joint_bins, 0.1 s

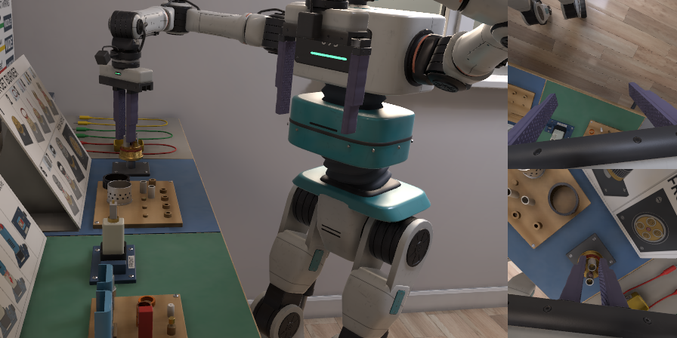R joints 97 70 -97 106 -88 89 22, 428 -364 944, 0 0 -100, 25 -97 0, 23. L joints 117 45 -92 97 112 -104 55, 439 221 1125, 0 0 -100, 0 100 0, 128. Torso joints 370. Base. Camera 1123 788 1323, -67 -68 -32, -73 68 8

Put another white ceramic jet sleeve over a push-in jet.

138 125 122 127 133 130 120 45 128 128 128 128 128 128 128 255 127 128 128 128
